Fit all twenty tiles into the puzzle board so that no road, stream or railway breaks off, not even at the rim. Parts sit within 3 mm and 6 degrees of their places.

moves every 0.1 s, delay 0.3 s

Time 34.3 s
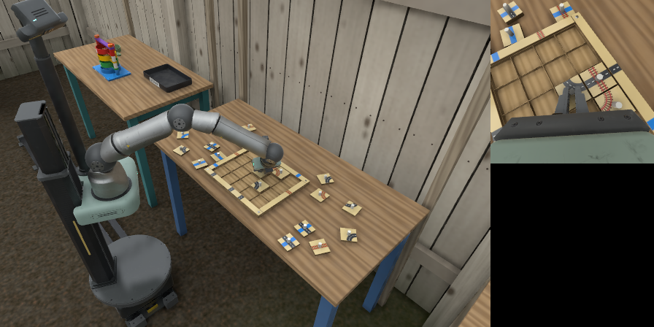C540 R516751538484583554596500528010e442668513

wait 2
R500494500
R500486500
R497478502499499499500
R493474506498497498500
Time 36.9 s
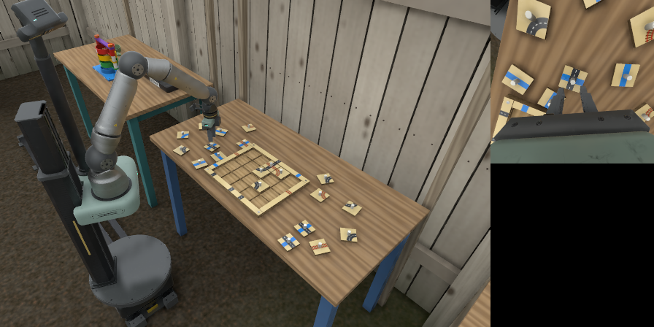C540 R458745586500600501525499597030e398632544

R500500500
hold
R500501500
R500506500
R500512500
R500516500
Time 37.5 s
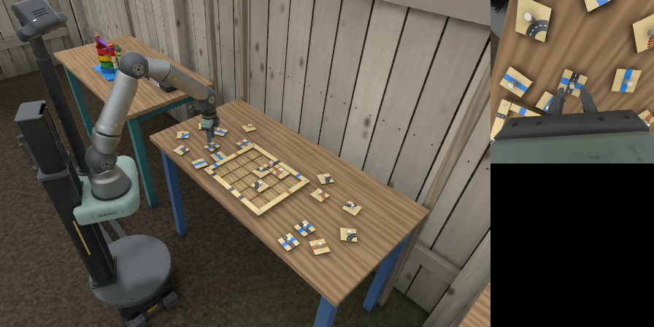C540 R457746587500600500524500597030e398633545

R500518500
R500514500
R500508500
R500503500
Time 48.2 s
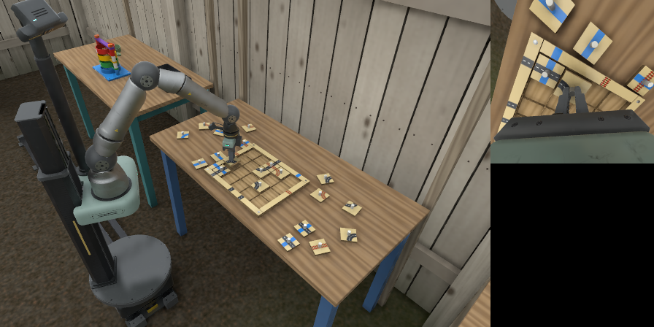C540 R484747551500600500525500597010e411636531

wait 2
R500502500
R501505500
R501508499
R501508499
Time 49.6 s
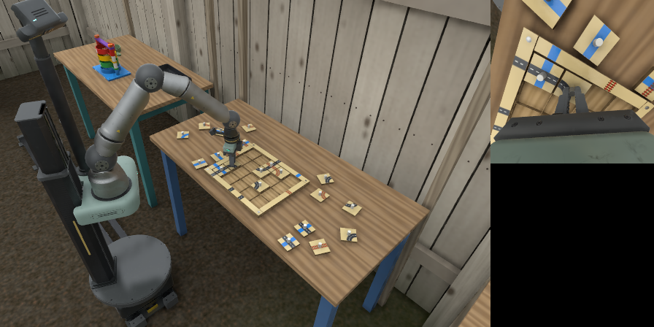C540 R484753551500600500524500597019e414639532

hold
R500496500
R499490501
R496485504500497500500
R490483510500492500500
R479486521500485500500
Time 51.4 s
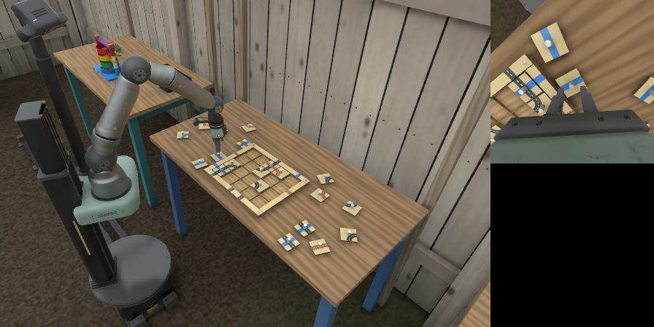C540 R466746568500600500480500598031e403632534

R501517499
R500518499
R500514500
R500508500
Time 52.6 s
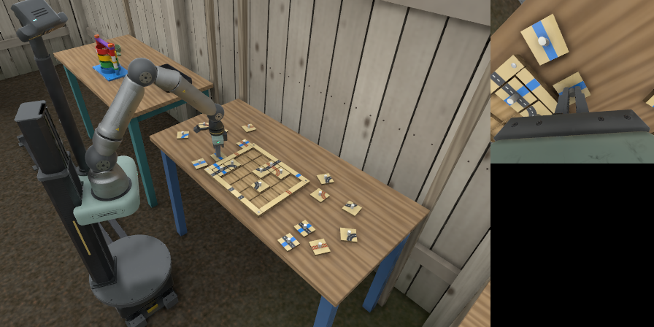C540 R467755568500600500481500598010e407635536

R500493500
R500486499
R501479496
R504475491
R509476477500498500500
R515481463500497500500
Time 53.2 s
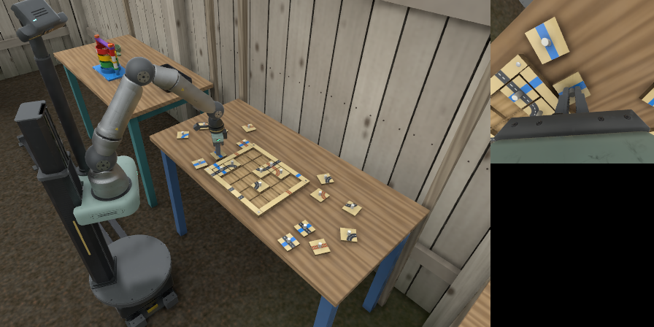C540 R467751567500600500480500598010e406634535

R519490453500497500500
R521497448500497500500
R520501448500496500500
R518503452499497500500
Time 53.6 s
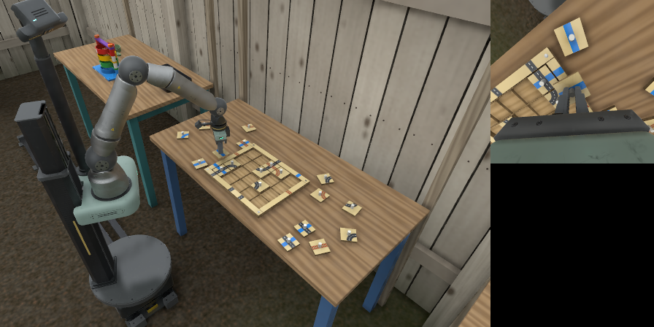C540 R472741555500600501477499597010e402630529

R514506464499498500500
R510509476500498500500
R506512487
R502513495
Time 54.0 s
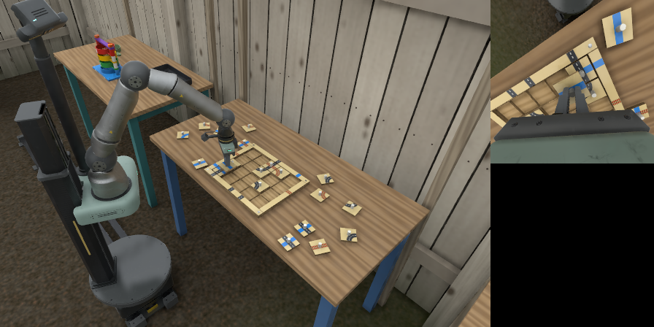C540 R480742534500600500473500596010e406631521

R500509499
R500505500
hold
R500501501
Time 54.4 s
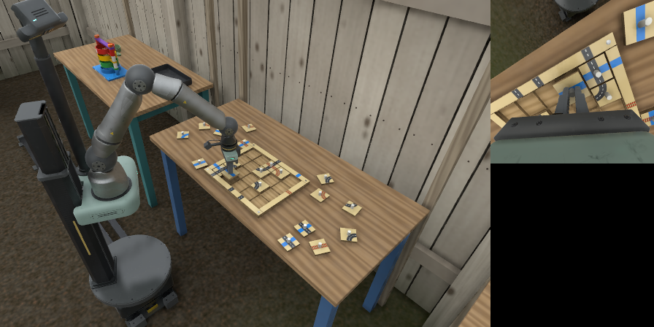C540 R482747529500600500471500596010e410634519

hold
R500500500
hold
R500503499
R500506499
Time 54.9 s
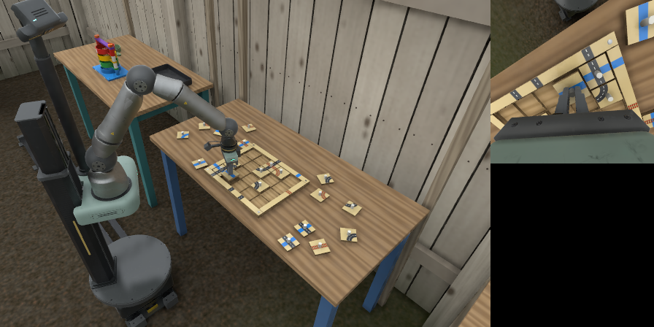C540 R482748529500600500471500596010e411634519

R499508499
R499508500
R500507500
R501506500
R500504500
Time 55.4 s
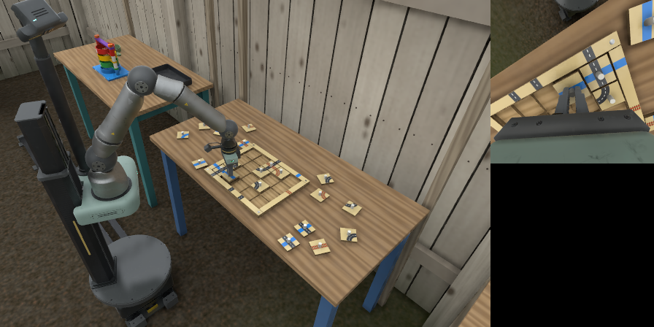C540 R482750529500600500471500596010e412635519

R500502500500500500520
hold
hold
hold
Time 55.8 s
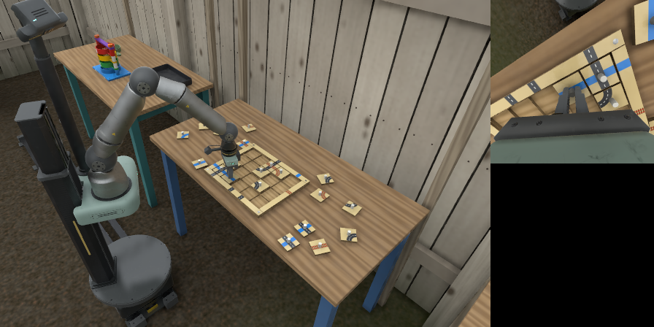C540 R482753529500600500471500596010e413636519

hold
hold
R500494500
R499488500
R497483502
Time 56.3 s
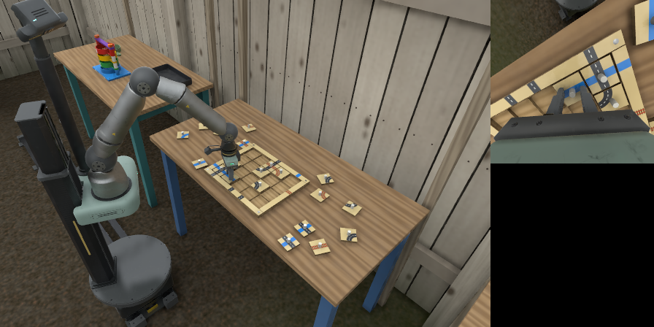C540 R482753529500600500471500596030e413636519

R492481506500498500500
R480482515500496500500
R468486523500494500500
R460493530500492500500
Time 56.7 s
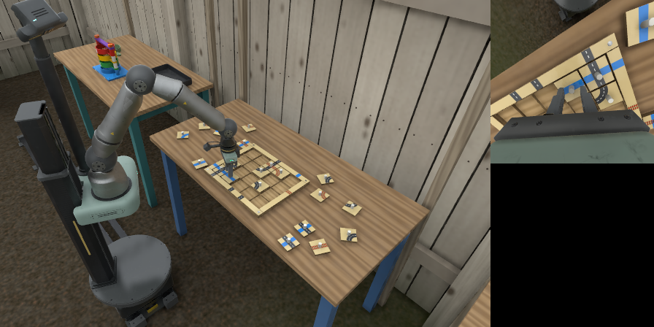C540 R481747529500600500471500596030e411634519

R454499533500490500500
R453503533500490500500
R456505531500491500500
R465506526500493501500
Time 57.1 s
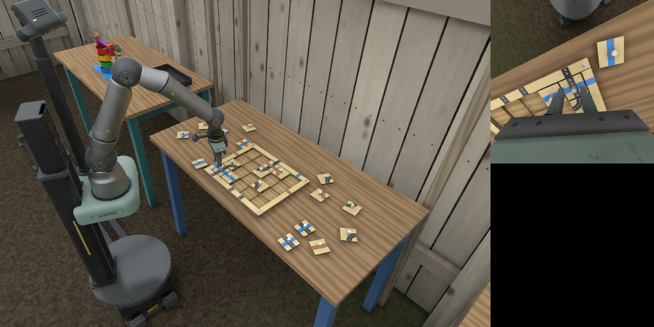C540 R466742540500600500461500592030e400628521

R474506519500495501500
R485505511500497500500
R493503505
R498501502
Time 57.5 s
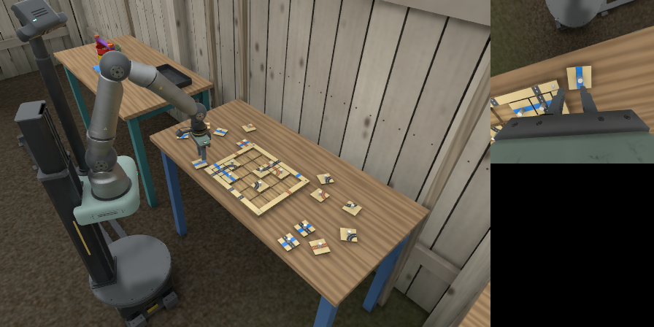C540 R449745553500600500450500587030e390624524

hold
R500500500
hold
R500501499
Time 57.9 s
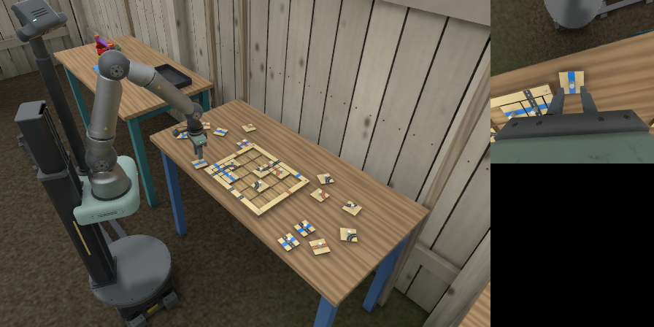C540 R446746555501600500449500586030e389623525

R500506499
R500512500
R500517500
R499518500
R500514500
R500508500
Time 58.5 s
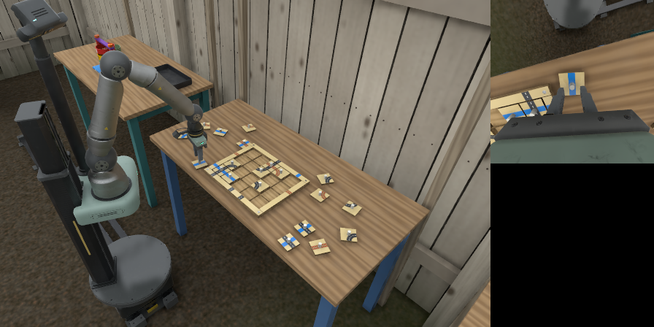C540 R446748555500600500449500586030e390624525

hold
hold
R500500500500499500470
hold
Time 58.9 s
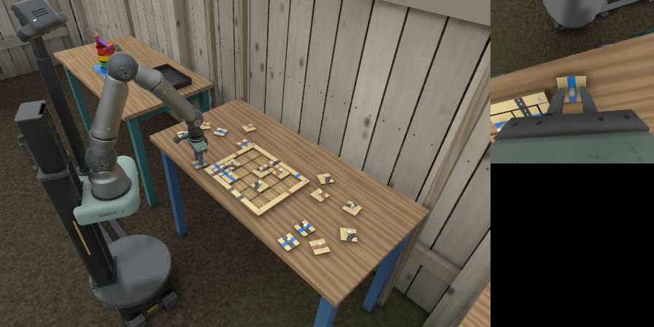C540 R446754555500600500449500586030e395626527

hold
hold
hold
hold
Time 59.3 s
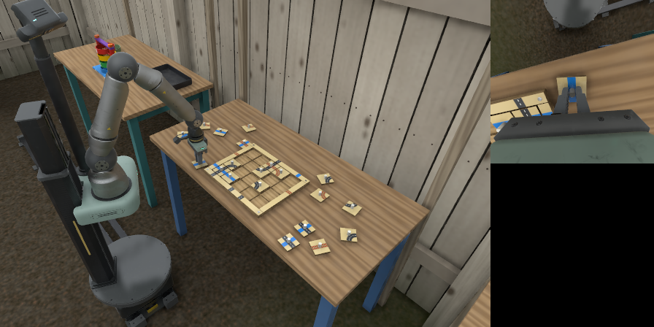C540 R446755555500600500448500585010e395626527

R500494500
R501486500
R504477497
R510473493
R524474485500498500500
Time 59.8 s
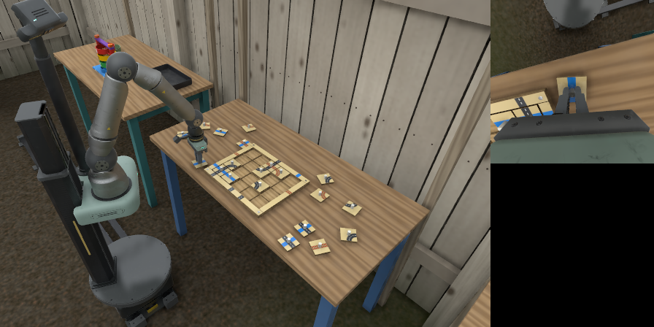C540 R446753555500600500448500585010e394626527

R538479476500497500500
R549488468500497501500
R555495464500496500500
R559499462500495500500
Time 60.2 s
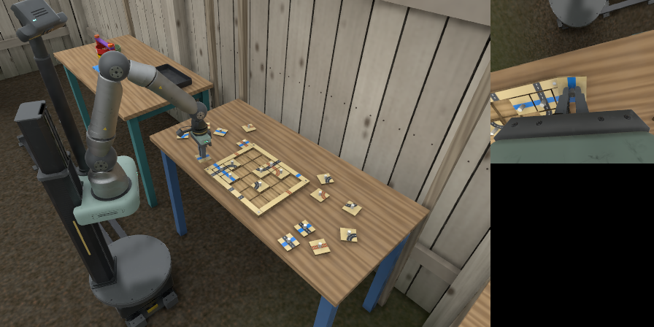C540 R453742550501600500446500584010e389624523

R559500462500496499500
R559501462500496499500
R558500463500496499500
R558500463500496499500
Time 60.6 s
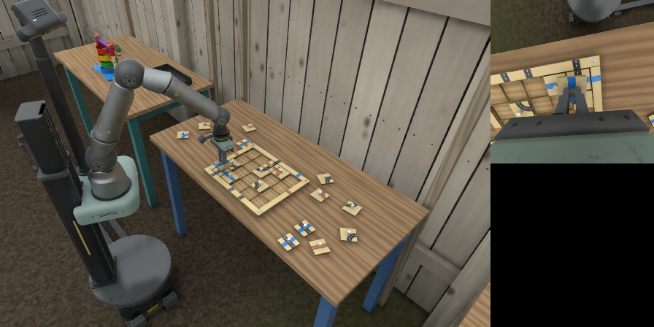C540 R478739534499600501441499581010e402629519

R558501463499496499500
R554502465499496499500
R548503469500496499500
R537507477
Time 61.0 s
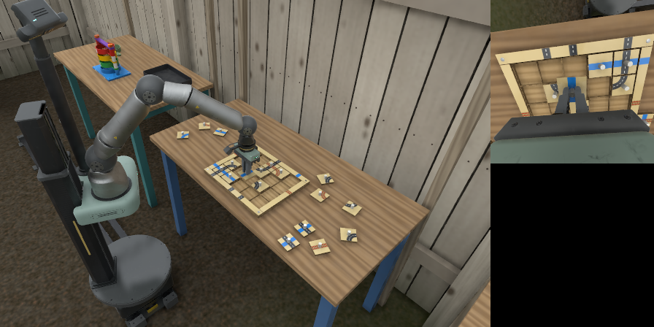C540 R503739517500600501436499577010e419640513

R526512485500498500500
R514515492
R505515496
R501511500
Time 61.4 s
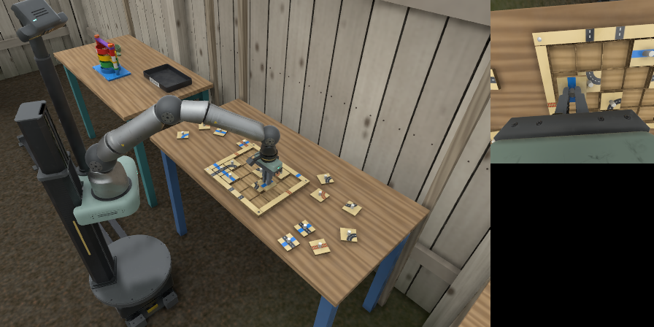C540 R522742505500600501433499574010e434656507

R500507501
hold
R500500500
hold
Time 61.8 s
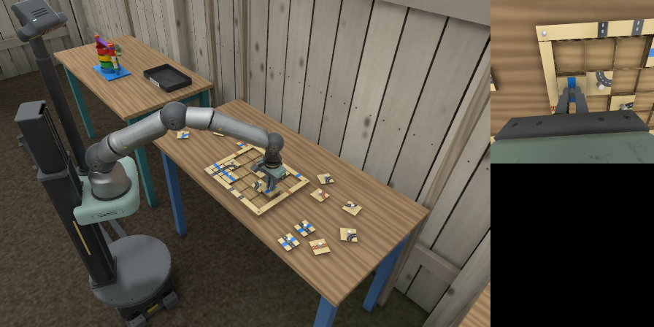C540 R524747504500600500432499573010e438662506

hold
R500503499
R500506498
R500508498
R500508499
R500508500
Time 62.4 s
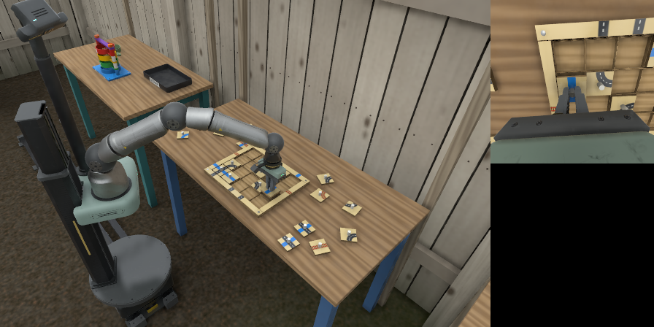C540 R524748504500600500432500573010e438662506

R500506500
R500504500
R500502500500500500521
hold
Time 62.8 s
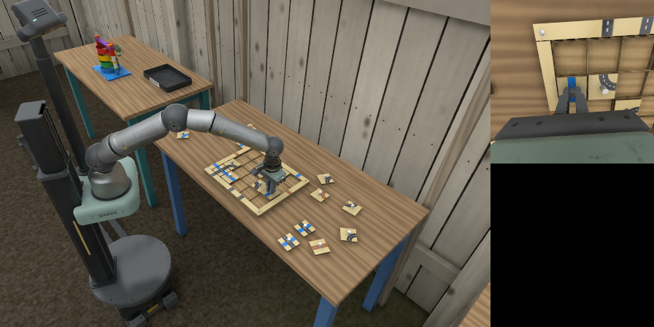C540 R524752503500600500432499573010e439664506

hold
hold
hold
hold
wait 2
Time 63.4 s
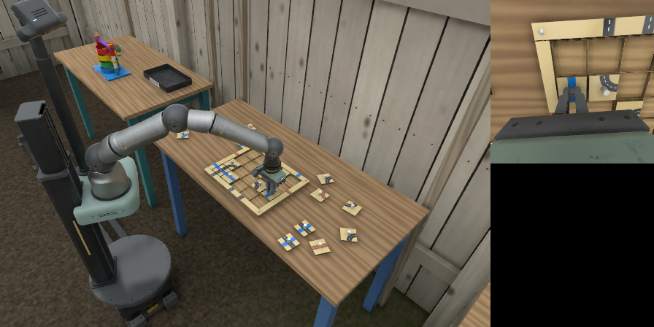C540 R524753503500600500432500573010e439664506

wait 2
R500493500
R500486500500499499500
R501478496499497499500
R502475489498494499500
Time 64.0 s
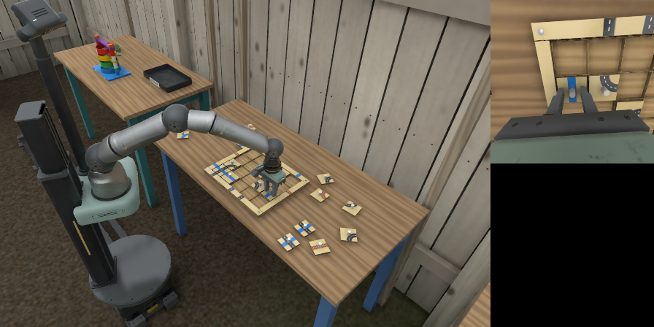C540 R524753503500600500432500573031e439664506

R505476476495486499500
R508482462492477499500
R511491449489471499500
R512497443487467499500
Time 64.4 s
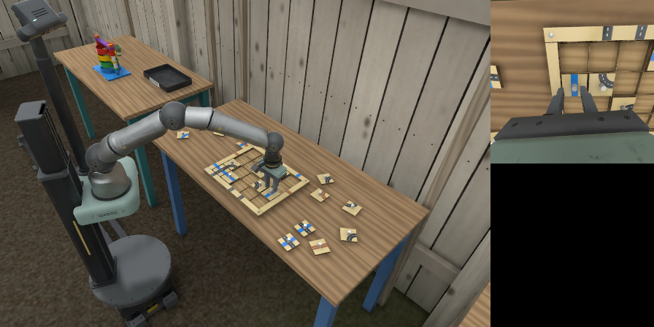C540 R525744501501600499429502570031e437661505

R513500440485465501500
R513502440484465502500
R513506443485467504500
R511508447485470505500
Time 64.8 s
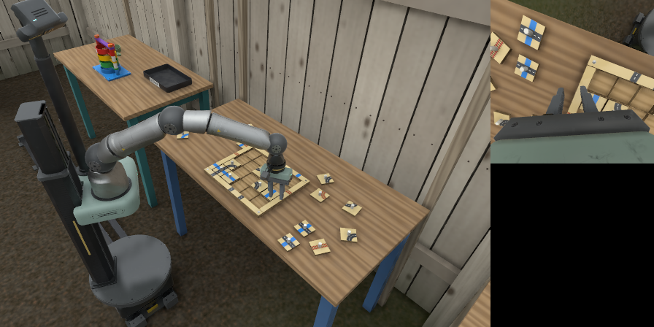C540 R529739480506599485407511534031e438663499

R510511458487476504500
R507511469491482503500
R504508481494489503500
R502505491497495501500
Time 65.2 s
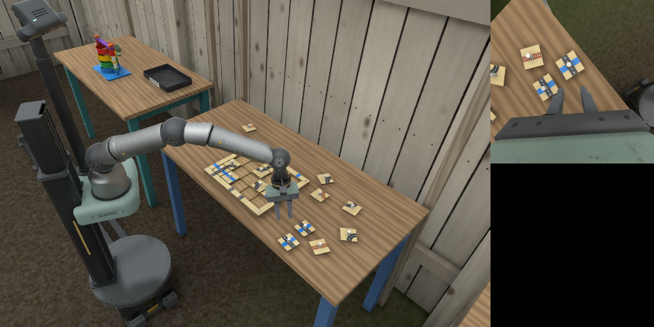C540 R535741455512594467402507483031e440670492

R501502498499498500500
hold
hold
hold
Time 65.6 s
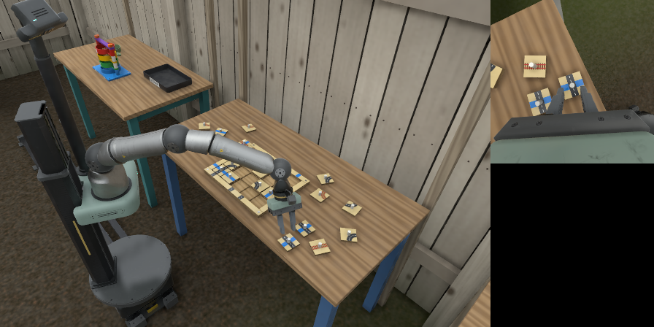C540 R537745446515591461407500464031e441674489

R501506497
R503512494
R503517493
R502517495
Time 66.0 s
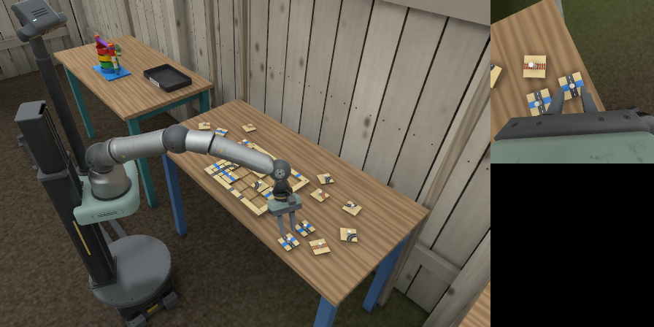C540 R537745446515591461407500464031e441674489

R501513497
R501507498
R500503499
hold
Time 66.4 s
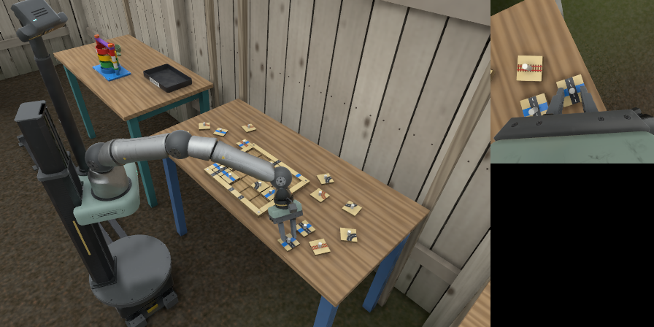C540 R538752443515591461407500464031e443678487

hold
R500500500500500500469
hold
hold
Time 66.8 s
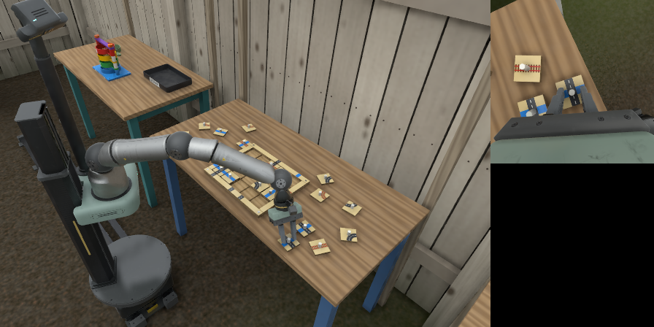C540 R538753443515591461407500464031e443680487

hold
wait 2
R500494500
R500486501
R498477502500502500500
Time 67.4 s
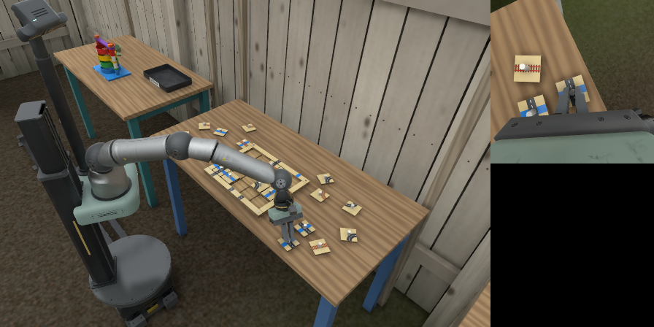C540 R538753443515591461407500464010e443680487

R495473505500505500500
R487474514500511500500
R479479523500517500500
R473487531500522501500
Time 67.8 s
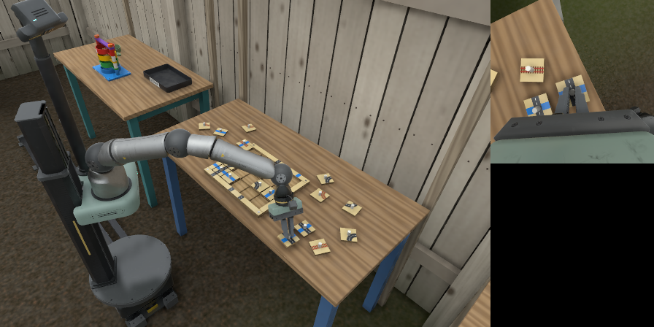C540 R537746444515591461406500466010e443677488

R469495535500525501500
R467500540500527501500
R467500543500527501500
R468501545500527501500
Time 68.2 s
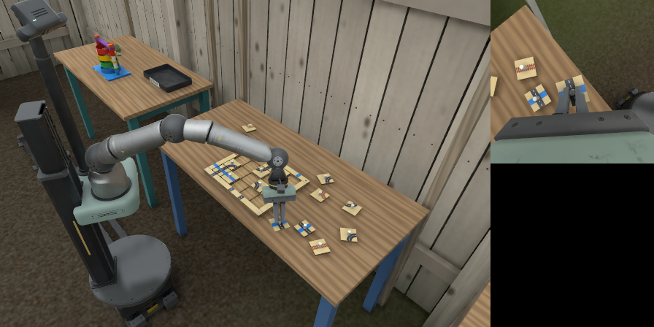C540 R528739454503591458400501493010e439667495

R468500547500527501500
R469500550501527501500
R470501552501527501500
R471501553500527501500
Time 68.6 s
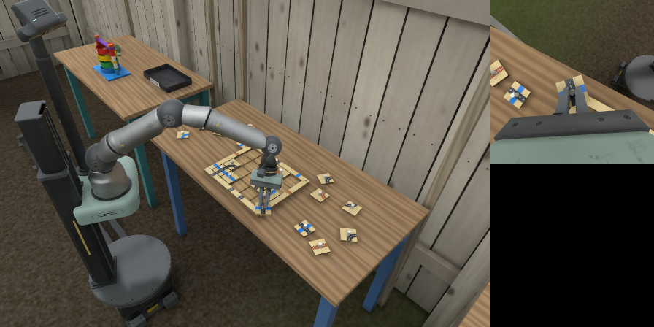C540 R513739473487591460406501533010e436659506

R473500555500527500500
R476501553501525500500
R480503548501522501500
R486507538500517501500
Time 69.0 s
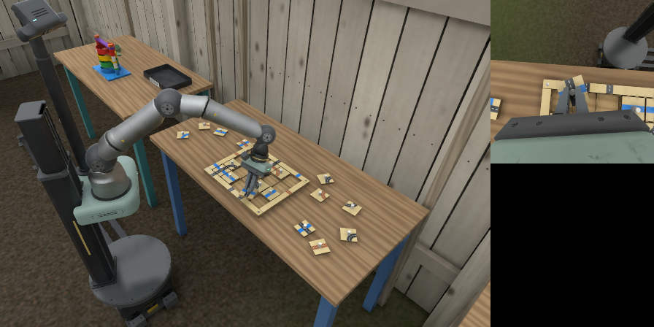C540 R500739496472591469426501568010e433654515

R491511527500512500500
R495515514501507500500
R498515505
R500511502
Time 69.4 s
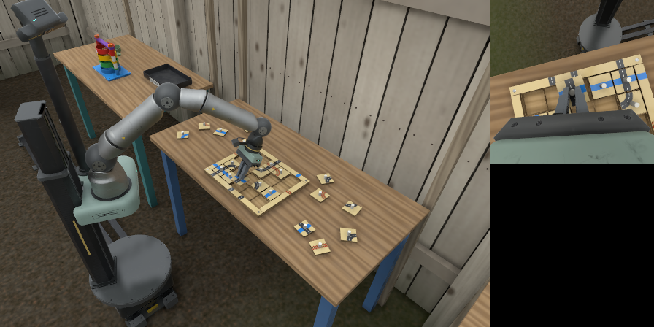C540 R493741514464591478450501586010e431652523

R500506501500500500500
R500503500
hold
hold
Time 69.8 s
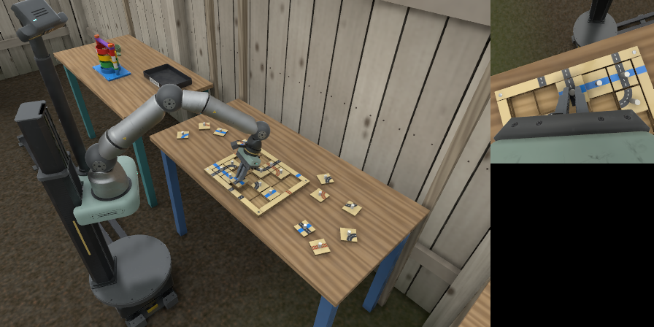C540 R492746517463591480453500588010e432654524

hold
R501503499
R501506499
R501508499
R500508500500501500500
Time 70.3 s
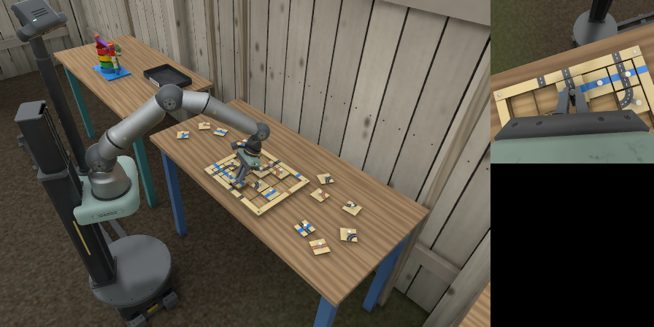C540 R492747517463591480453500588010e432654524

R500507500
R500506500
R500504500
R500502500500500500520
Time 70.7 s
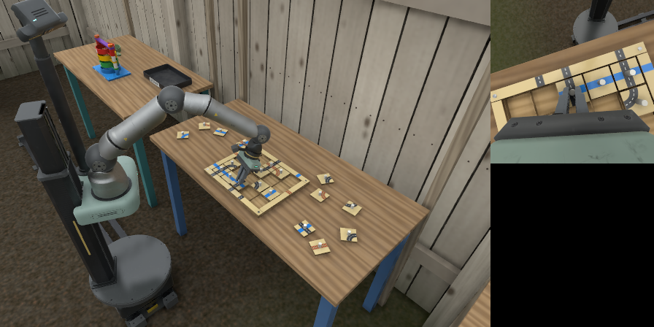C540 R492750517462591481454500589010e433656524

hold
hold
hold
hold
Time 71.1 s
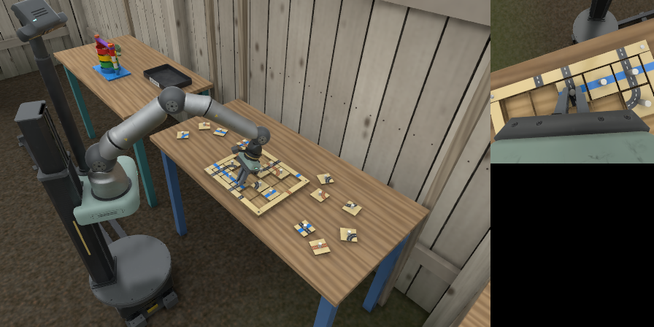C540 R492751517462591481454500589028e434656524

hold
R500494500
R499486500
R497477503
R494473508500500499500
R485473519500502497500
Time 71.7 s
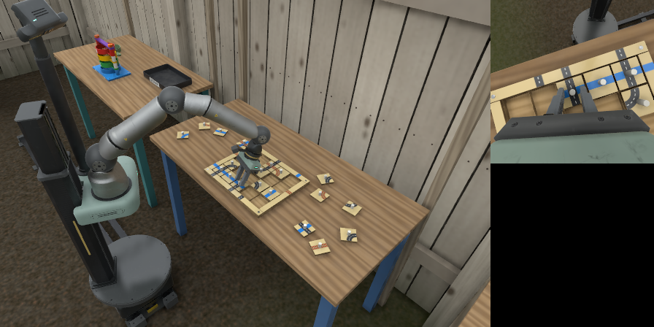C540 R492750517462591481454500589030e433656524

R476477530501503496500
R470486539501504495500
R466495544501505494500
R464499547501505494500
